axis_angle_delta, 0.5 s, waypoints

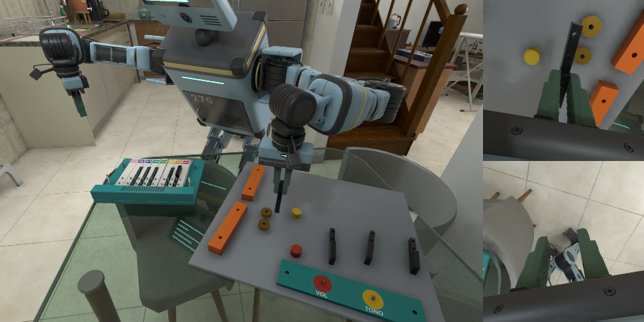R 419 -351 136, -1 0 -100, -47 -88 0, 32. L 474 386 98, -1 0 -100, 18 -98 0, 10. Base. Camera 940 481 479, -77 -33 -55, -41 91 2

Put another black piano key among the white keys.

right position: 0.0 0.0 0.0
left position: 0.0 -19.2 0.0; rotation: 0.02 -0.01 1.00 7.6; gripper: 0.7
base: 0.0 0.0 0.0
